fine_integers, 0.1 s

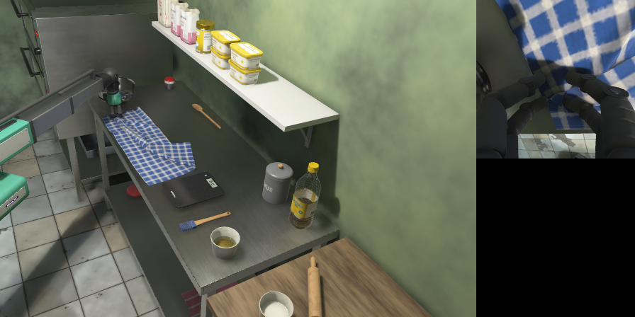R 85 956 21, -7 24 -97, 49 -84 -24, 24, tips 18 -20 147, 18 20 147, -18 20 145, -18 -20 147. Camera 1059 -688 1039, -15 81 -56, 97 24 9
8479,95633,2139,-27877,-7479,9,2385,1819,-1995,14680,1842,1990,14689,-1842,2023,14542,-1842,-2031,14678

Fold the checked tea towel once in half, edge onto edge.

8645,96518,2139,-27858,-7479,-24,2385,1815,-2005,14679,1842,2002,14684,-1842,2742,14834,-1842,-2043,14674
